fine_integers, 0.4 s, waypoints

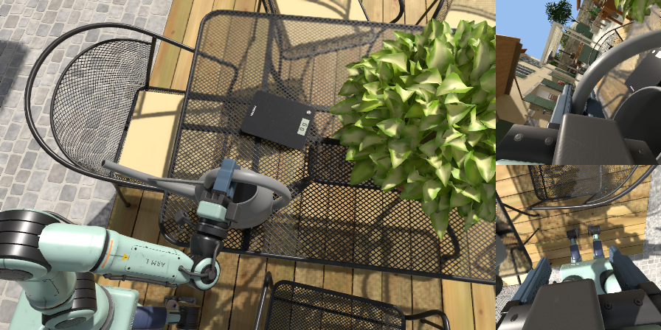R 298 15 1103, 0 0 -100, 0 -100 0, 94. L 255 499 1046, 13 99 3, 24 -1 -97, 23. Camera 333 284 1696, -6 33 -94, 99 14 -1
29753,1543,110280,31410,-12,-7,9400,25545,49882,104569,-15491,-878,-2941,2312

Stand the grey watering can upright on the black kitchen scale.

29701,1473,110285,31416,-12,1,9400,25450,49832,106863,-15427,-861,-2928,0
